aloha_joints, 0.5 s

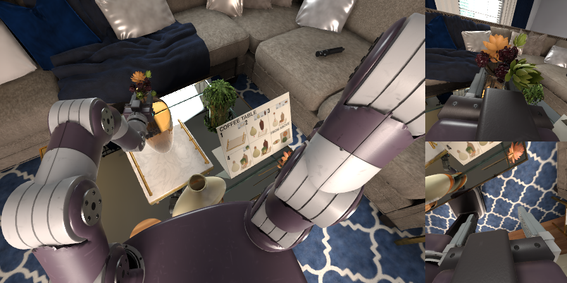R joints 57 2 9 132 0 37 -57, 203 -409 429, 0 0 -100, 0 -100 0, 94. L joints -11 33 45 84 -5 -69 1, 635 61 410, 96 -26 -6, -26 -96 -1, 44. Torso joints 578. Base. Camera 9 -22 979, 51 -16 -85, -30 -95 0
[-0.191, 0.579, 0.791, 1.460, -0.079, -1.207, 0.017, 0.47, 1.002, 0.037, 0.155, 2.300, 0.000, 0.650, -1.002, 1.00, 0.578, 0.000, 0.000, 0.000]

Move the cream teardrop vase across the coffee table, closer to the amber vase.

[-0.194, 0.588, 0.789, 1.456, -0.076, -1.191, 0.015, 0.80, 0.999, 0.039, 0.156, 2.299, -0.001, 0.650, -0.999, 1.00, 0.578, 0.000, 0.000, 0.000]
